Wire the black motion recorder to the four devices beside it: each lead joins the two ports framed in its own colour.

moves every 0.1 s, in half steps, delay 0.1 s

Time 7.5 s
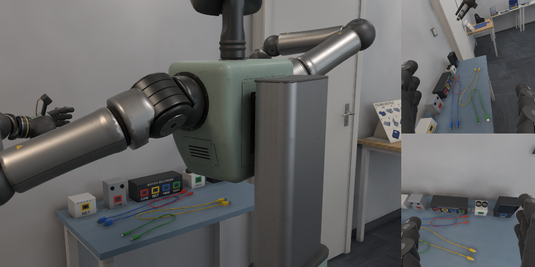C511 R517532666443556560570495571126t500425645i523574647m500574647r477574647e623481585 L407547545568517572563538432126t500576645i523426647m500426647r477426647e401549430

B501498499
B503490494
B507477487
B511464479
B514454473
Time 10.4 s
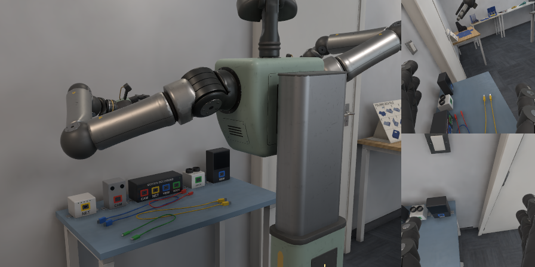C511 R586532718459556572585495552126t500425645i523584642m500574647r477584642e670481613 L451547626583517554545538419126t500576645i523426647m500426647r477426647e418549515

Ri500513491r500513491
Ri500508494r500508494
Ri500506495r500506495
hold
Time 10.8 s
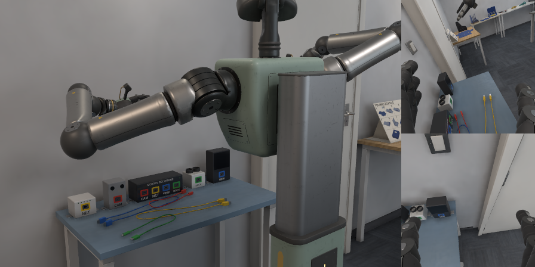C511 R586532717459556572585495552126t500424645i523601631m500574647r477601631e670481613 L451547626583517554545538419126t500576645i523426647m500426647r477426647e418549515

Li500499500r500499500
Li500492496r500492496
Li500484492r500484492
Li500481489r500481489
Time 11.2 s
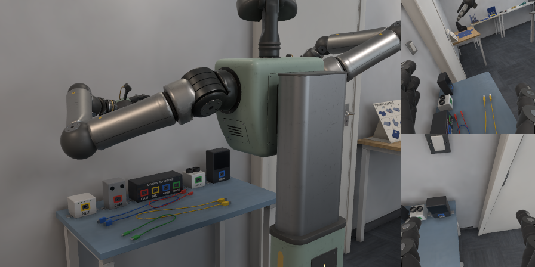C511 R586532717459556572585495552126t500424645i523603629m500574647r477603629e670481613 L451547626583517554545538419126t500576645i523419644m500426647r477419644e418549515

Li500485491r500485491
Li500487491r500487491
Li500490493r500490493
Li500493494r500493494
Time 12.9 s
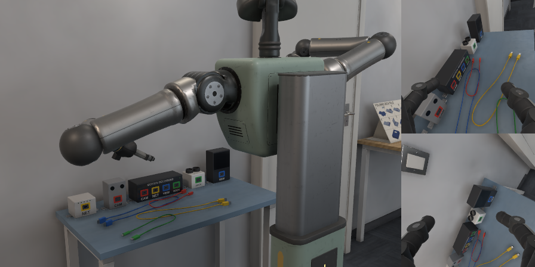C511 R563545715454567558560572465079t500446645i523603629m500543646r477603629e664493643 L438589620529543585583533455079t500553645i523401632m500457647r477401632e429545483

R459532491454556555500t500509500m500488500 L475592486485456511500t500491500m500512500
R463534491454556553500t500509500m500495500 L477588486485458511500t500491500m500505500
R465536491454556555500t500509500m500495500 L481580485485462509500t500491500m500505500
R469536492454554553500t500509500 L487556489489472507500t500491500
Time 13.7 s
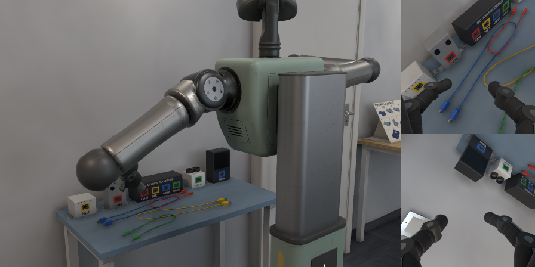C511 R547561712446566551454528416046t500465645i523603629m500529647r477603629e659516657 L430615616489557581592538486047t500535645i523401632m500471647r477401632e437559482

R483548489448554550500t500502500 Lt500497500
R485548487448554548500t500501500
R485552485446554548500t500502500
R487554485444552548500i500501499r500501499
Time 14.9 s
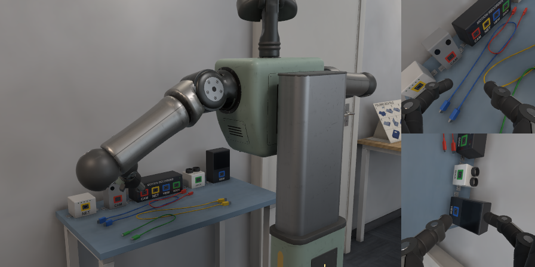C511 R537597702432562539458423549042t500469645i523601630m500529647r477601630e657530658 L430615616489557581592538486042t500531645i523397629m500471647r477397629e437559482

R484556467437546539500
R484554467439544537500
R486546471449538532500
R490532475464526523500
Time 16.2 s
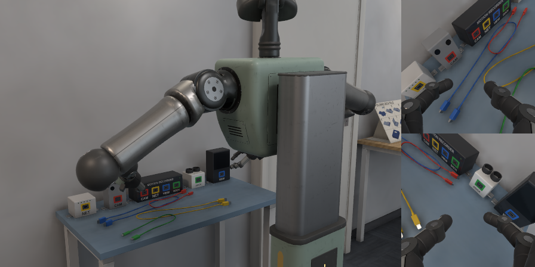C511 R532613693425557534514463592042t500469645i523601630m500529647r477601630e657543654 L430615616489557581592538486042t500531645i523397629m500471647r477397629e437559482

R502498498
hold
hold
R494502500511490491500t500501500m500498500 L508496505498502496500t500499500m500501500
R486506501521478482500t500504500m500496500 L515494513497506492500t500498500i500501500m500504499r500501500
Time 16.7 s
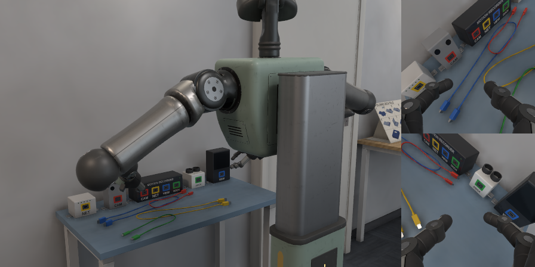C511 R532613693426558534510460591042t500469645i523601630m500529647r477601630e656544655 L430615616490558581592537486041t500531645i523397629m500472647r477397629e437559482

R474510502536460471500t500509498i500500499m500487497r500500499 L524494526493512485500t500494499i500503503m500510498r500503503
R466516503549444462500t500501500i500501499m500499500r500501499 L531494534490516479500t500499500i500499500m500502500r500499500
R462518505553436458500t500502500m500497500 L533492539488516477500m500497500
R460518505553432458500t500499501i500504496m500504501r500504496 L535490539488518477500m500495501
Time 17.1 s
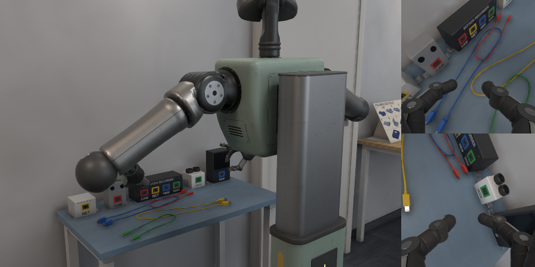C511 R525616694431566527466436569032t500473644i523600632m500523646r477600632e649553658 L437614623506563577594522475035t500528645i523398630m500476646r477398630e434564492

R462518505551428460500 L537490539488518477500
R462516503549426462500 L537492537488518475500
R460516503549422464500i500503498r500503498 L537492539488518475500
R460518505545422465500 L535492539490518477500
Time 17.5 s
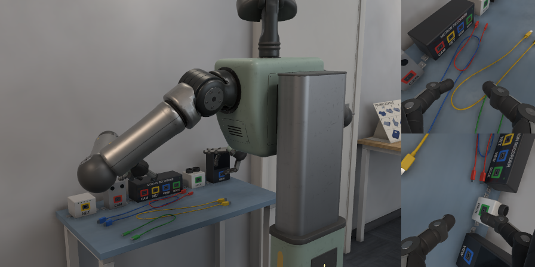C511 R516621695439577518423437511034t500473645i523600632m500525646r477600632e634560665 L445613632527567569592502461038t500529645i523398630m500473647r477398630e430569508

R460518505542420469500i500503497r500503497 L535492539490518477500
R460518505542416471500i500501499r500501499 L537492539488518477500
R460518503540416473500 L537492539488518477500
R462516505536416475500 L537492539490518477500
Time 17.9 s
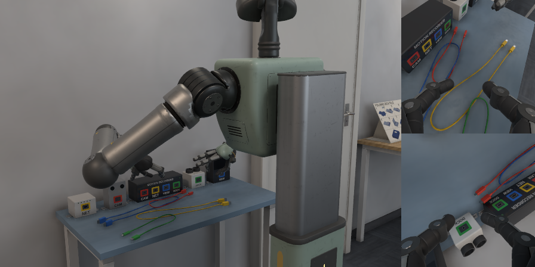C511 R507626696449585509426461445034t500473645i523602629m500525646r477602629e617561673 L453611641548565559585483450038t500529645i523398630m500473647r477398630e429572526

R462518505534412476500 L537492539490518477500e493486588
R460518505532410480500 L537492539488518477500e489474587
R460518505529410482500 L537492539488518477500e491468590
R460518503525408484500 L539494541488518477500e499468592
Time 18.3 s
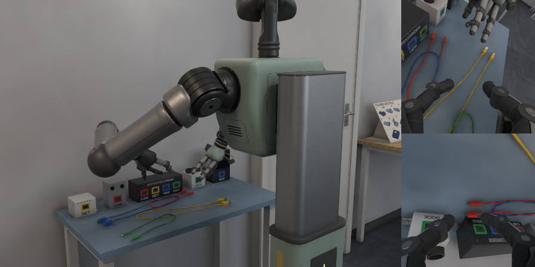C511 R499630697460592499475488404034t500473645i523602629m500525646r477602629e598557678 L461610649566560545573464442038t500529645i523398630m500473647r477398630e427567544

R460518503523408486500 L537494539490516477500e505466595
R460518505521406488500 L535494537490516479500e511462593
R460518505517406491500 L528494528491514483500e514462579
R466518503513414493500 L519494517495508490500e510472555
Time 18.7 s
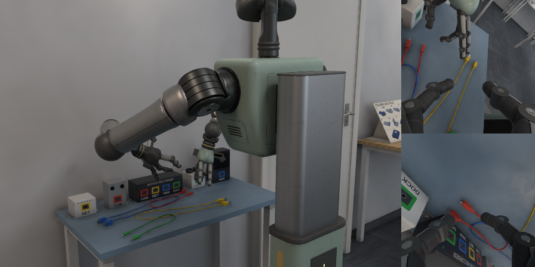C511 R490635699472595489542502409034t500473645i523602629m500525646r477602629e577551680 L468609657579551533559449437038t500529645i523398630m500473647r477398630e429560562

R474524502510436497500
R486532499506462498500 L504498498
R496530498504482500500 L504498496500500500500
R500520498
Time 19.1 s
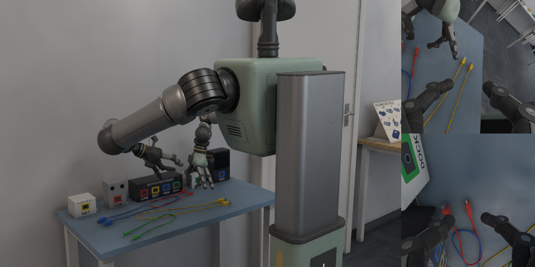C511 R486641699478597486570505428034t500473645i523602629m500525646r477602629e564549677 L469609658581550531557447437038t500529645i523398630m500473647r477398630e429559565

R504512498500500500500
hold
hold
hold
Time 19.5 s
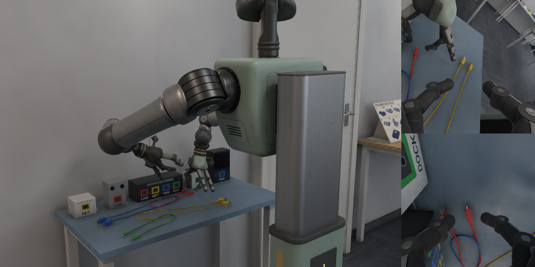C511 R486643699478597486570505428034t500473645i523602629m500525646r477602629e563549676 L469609658581550531557447437038t500529645i523398630m500473647r477398630e429559565

hold
hold
hold
L502498496
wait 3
R500506496t500504500m500497500
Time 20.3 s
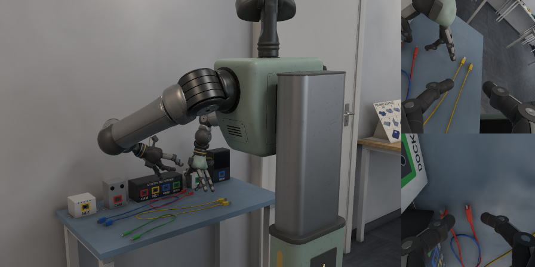C511 R486643699478597486570505428034t500473645i523602629m500525646r477602629e563550676 L469609658581550531557447437038t500529645i523398630m500473647r477398630e429559565

R500516494500502500500t500505500m500496500
R500520494t500505500m500496500
R500516498t500505500m500496500
R500512498t500505500m500496500
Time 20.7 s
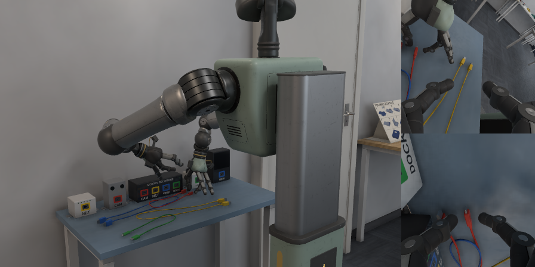C511 R485647699478597486569505428025t500478645i523602629m500521646r477602629e562551675 L469609658581550531557447437038t500529645i523398630m500473647r477398630e429559565

R500508496t500505500m500496500
Rt500505500m500496500
R502500496t500505500m500496500
Rt500505500m500496500
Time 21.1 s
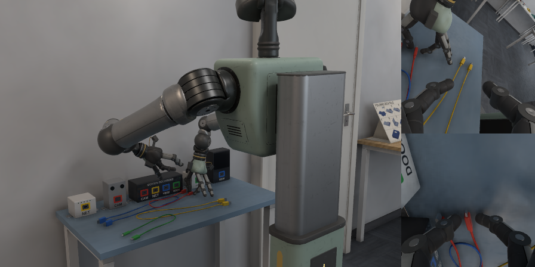C511 R485648698478597486569505428015t500483645i523602629m500516646r477602629e561552674 L469609658581550531557447437038t500529645i523398630m500473647r477398630e429559565

Rt500505500m500496501
Rt500505500m500496501
R502498498t500505500m500496501
R502490498t500505500m500495500
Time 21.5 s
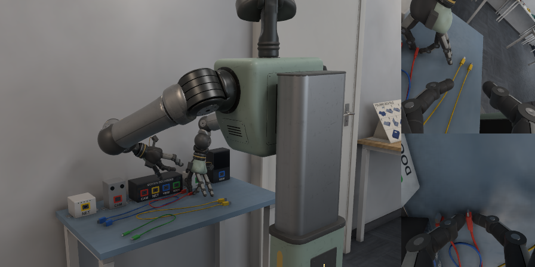C511 R485648698478597486569505428006t500488645i523602629m500513647r477602629e561552674 L469609658581550531557447437038t500529645i523398630m500473647r477398630e429559565

R502478498t500501499m500498499
R502458496502500502500t500506497i500498502m500489495r500498502
R505444490506500506500t500510495i500494505m500482491r500494505 L504498498
R508446477511502513500t500507497m500489495 L506498498
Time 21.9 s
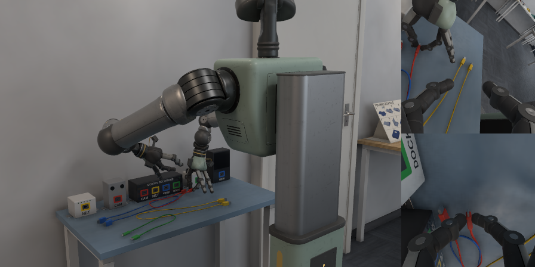C511 R485640698476596488569508428003t500490645i523601631m500511646r477601631e567549678 L469609658581550531557447437038t500529645i523398630m500473647r477398630e429559565

R513454465519502517500i500494505r500494505e587518517 L510498501
R513458457524500522500i500494505r500494505e600532506 L516500503e501492510
R516460449530500528500i500494505r500494505e607534496 L520504506e501492512
R517462439534500533500t500508497i500493505m500488495r500493505 L521506510e505496514
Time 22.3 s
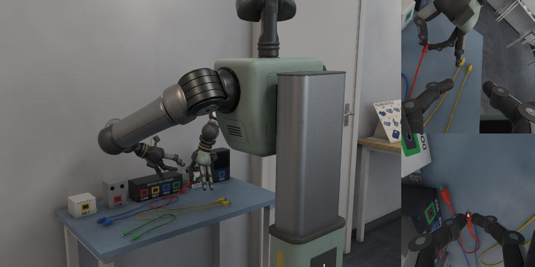C511 R488631690461592505565531431003t500490645i523593637m500511646r477593637e589555679 L472609659581550531557447437038t500529645i523398630m500473647r477398630e429558565

R517462437535500535500t500509496i500496503m500485493r500496503 L525506510502502500500
R515462435535500535500t500511495m500483492 L525504510
R515462437533500535500t500512494i500499501m500481490r500499501 L523504510
R515466441532500532500t500513493m500479489e577534464 L519506507
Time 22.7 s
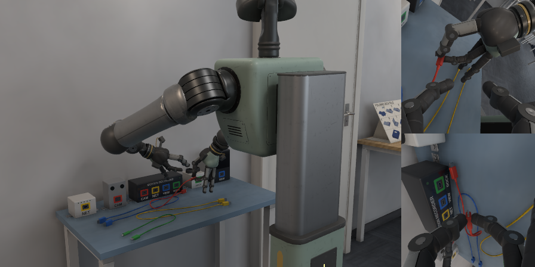C511 R491623677440575528553563443002t500490644i523590640m500511646r477590640e610559676 L477611662581550530556447436038t500529645i523398630m500473647r477398630e431559568

R512472451526500526500t500514493m500478488e561542459 L518508503
R509478457522500522500e543544457 L516510501
R509480463522500522500e531544458 L514508501
R508484471519500517500e519542461 L510508499
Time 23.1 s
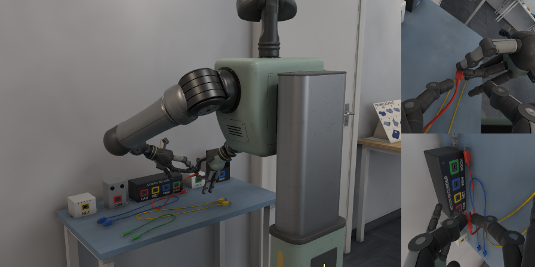C511 R493617668429558540540580455002t500491644i523589640m500510646r477589640e621568667 L480613663581550531556447436038t500529645i523398630m500473647r477398630e433561569

R506488480515500513500e506532472 L508506499
Re499516488
R500498496
hold
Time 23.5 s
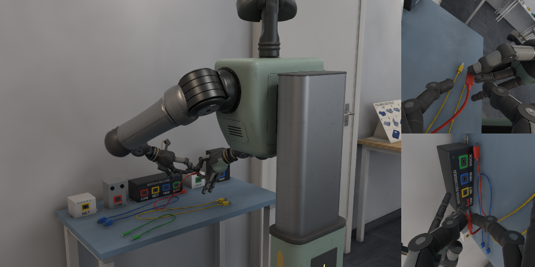C511 R494616666426551543536585460002t500491644i523589640m500510646r477589640e622572663 L481614663581550531556447436038t500529645i523398630m500473647r477398630e433562569

hold
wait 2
R498498498
hold
hold
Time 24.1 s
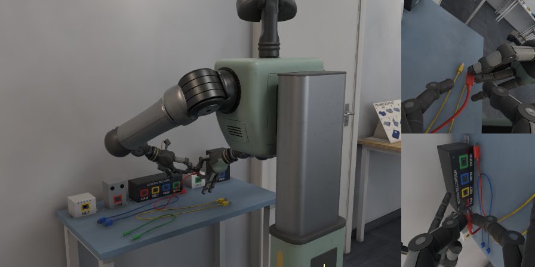C511 R494616666426551543535585460002t500491644i523589640m500510646r477589640e622572663 L481614663581550531556447436038t500529645i523398630m500473647r477398630e433561569

hold
L510506497504504498500t500497500m500503500
L518514495506508496500t500495500m500505500
L522518496506508496500m500505500
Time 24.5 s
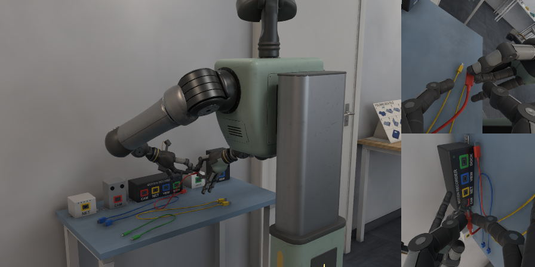C511 R493616666426551543535585460002t500491644i523589640m500510646r477589640e622572663 L483616663583548529554448433034t500527645i523398630m500475647r477398630e434562570

L522516498504506498500t500496500m500505500
R500500496 L518514497t500496500m500505500
L512508499t500496500m500505500
L506504498502500500500t500496500m500505500
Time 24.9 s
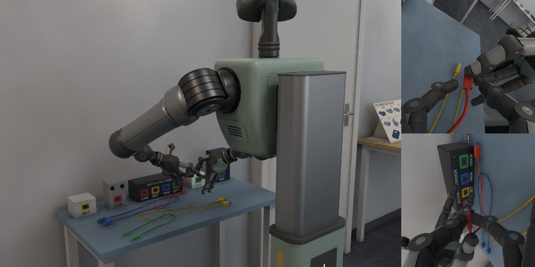C511 R493616666426551543535585461002t500491644i523589640m500510646r477589640e622572663 L487619663584547528551449431024t500523645i523398630m500481647r477398630e436563572

Lt500496500m500505500
Lt500496500m500505500
Lt500496500m500505500
Lt500496500m500505500
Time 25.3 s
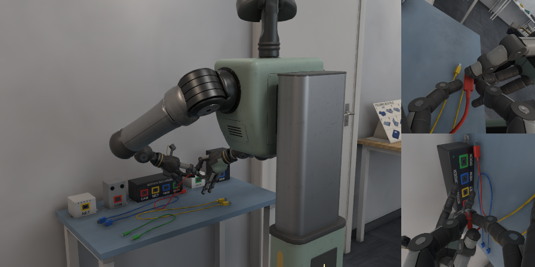C511 R493616666426551543535585460002t500491644i523589640m500510646r477589640e622572663 L487619663584546528551449431014t500518645i523398630m500486647r477398630e436564572

Lt500496500m500505500
Lt500496500m500500499
Lt500499500m500503499
Lt500486494i500501501m500525487r500501501
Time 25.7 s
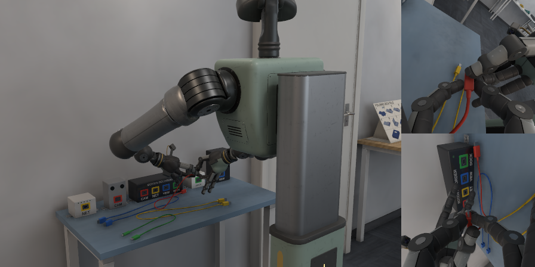C511 R494616666426551543535585460002t500491644i523589640m500510646r477589640e622572663 L487619663584546528551449431011t500516645i523398630m500487647r477398630e436564572

R500498498 Lt500472484i500504503m500544469r500504503
Lt500463475i500507505m500551454r500507505
Lt500464475i500507505r500507505
Li500506505m500550455r500506505
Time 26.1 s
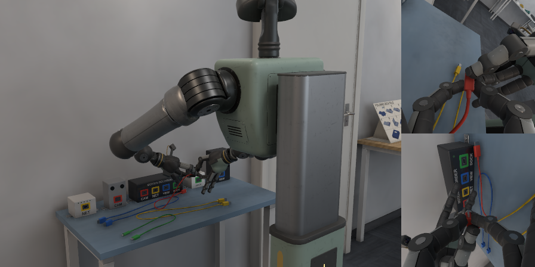C511 R493615666426551544535585460002t500490644i523589640m500510646r477589640e622572663 L487619663584547528551449431000t500508641i523405635m500498643r477405635e436564572

Lt500470479i500507504m500542460r500507504
Lt500475484i500507504m500538469r500507504
Lt500508504i500490492m500497504r500490492
Lt500504503m500499502
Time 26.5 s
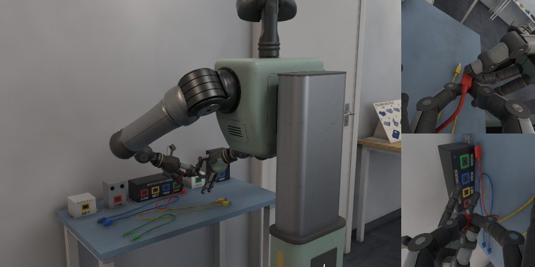C511 R493615666426551544535585460002t500490644i523589640m500510646r477589640e622572663 L487619663584547528551449431000t500508642i523409638m500498644r477409638e436564572

Lt500489495i500492494m500520488r500492494
R500500494500500500500 Lt500502501i500496496m500498501r500496496
Lt500499502m500499502
Lt500499502
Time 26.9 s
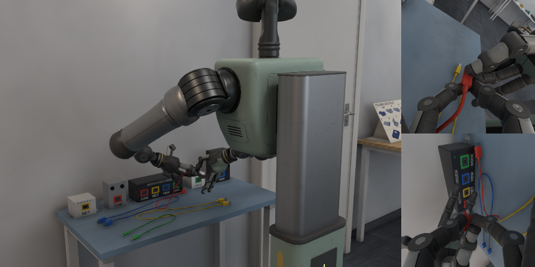C511 R493616667426551544535585460002t500490644i523589640m500510646r477589640e622572663 L487619663584546528551449431000t500512644i523399630m500496645r477399630e436564572

Lt500502501m500491502
R500500494 Lt500506500m500485501
Lt500509499m500479500
Lt500511500m500476500
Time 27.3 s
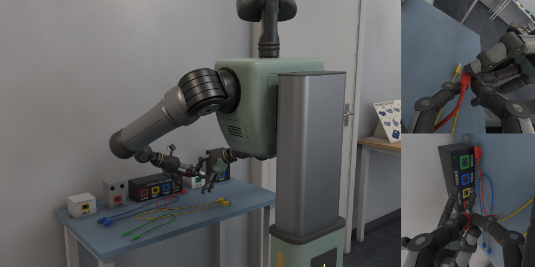C511 R493616666426551544535585460002t500490644i523589640m500510646r477589640e622572663 L487619663584546528551449431013t500516645i523398629m500485647r477398629e436564572

Lt500512500m500478498
Lt500511500m500491500
Lt500507500m500500501
hold
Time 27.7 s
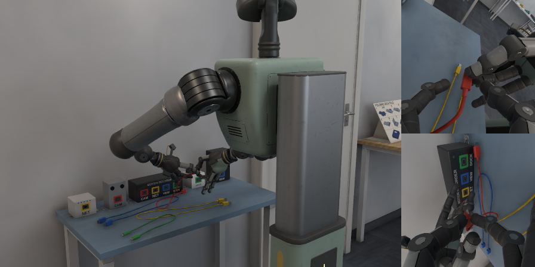C511 R494616666426551544535585460002t500490644i523589640m500510646r477589640e622572663 L487619663584546528551449431041t500527645i523398629m500468646r477398629e436564572

Lm500504501
Lm500502500
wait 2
L496494496
L484484495
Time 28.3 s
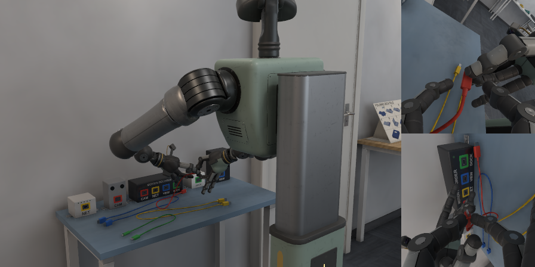C511 R493616666426551544535585460002t500490644i523589640m500510646r477589640e622572663 L487619663584547528551449431039t500529645i523398629m500472647r477398629e436564571

L476476494
L474476494
L480482494
L490490497
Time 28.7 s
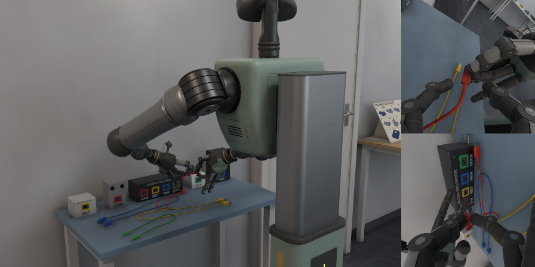C511 R493616666426551544535585460002t500490644i523589640m500510646r477589640e622572663 L482615663584546528551449431039t500529645i523398629m500472647r477398629e434561571

hold
hold
hold
L508502501502506502500t500497500m500503500
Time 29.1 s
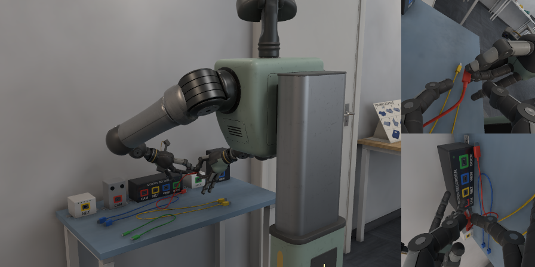C511 R494616666426551544535585460002t500490644i523589640m500510646r477589640e622572663 L481614663584546528551449431039t500529645i523398629m500472647r477398629e434561571

L512506503504512504500t500495500m500505500e509474537
L516508507506516506500t500495500m500505500e513464543
L514510505508516507500t500495500m500505500
L516510503506514506500t500495500m500505500
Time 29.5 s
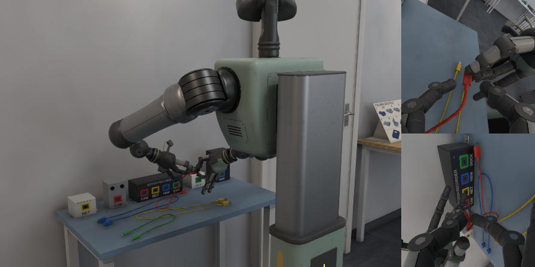C511 R493616666426551544535585460002t500490644i523589640m500510646r477589640e622572663 L484616664585549521546454424029t500524645i523398629m500477647r477398629e436555579

L514510499504510504500t500495500m500505500
L512508497t500495500m500505500
L508506497t500495500m500505500
L506502496t500495500m500505500
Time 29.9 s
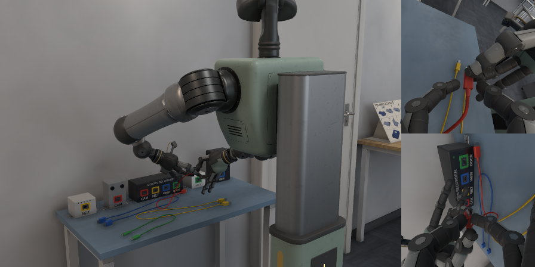C511 R494616666426551544535585460002t500490644i523589640m500510646r477589640e622572663 L486619664585550518543456421018t500519645i523398629m500483647r477398629e438555582

Lt500495500m500505500
Lt500495500m500505500
Lt500495500m500505500
Lt500499499m500502499
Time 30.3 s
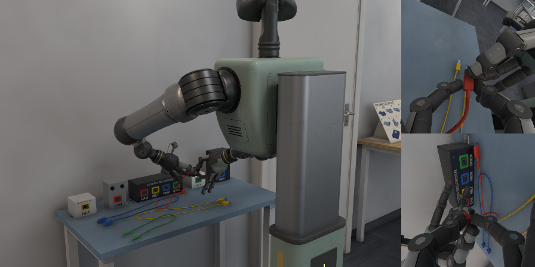C511 R494616666426551544535585460002t500490644i523589640m500510646r477589640e622572663 L486619664585550518543456421010t500514645i523398629m500487647r477398629e438555582

Lt500485493i500502502m500524488r500502502
Lt500472483i500504504m500542470r500504504
Lt500463474i500506505m500551455r500506505
Rt500512494m500484492 Lt500469478i500506505m500539464r500506505
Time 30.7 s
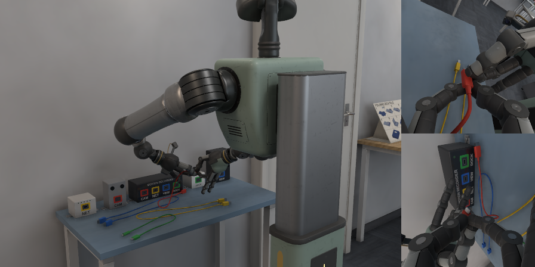C511 R493615666426551544535585460000t500492643i523589640m500506644r477589640e622572663 L486619664585550518543456421000t500507642i523401632m500499641r477401632e438555582

Rt500506498m500493497 L500494498502500500500t500471480i500506505m500537468r500506505
Rt500499500m500501500 Lt500507503i500494495m500493505r500494495
Lm500496505
Rt500499500m500501500 Lm500498504
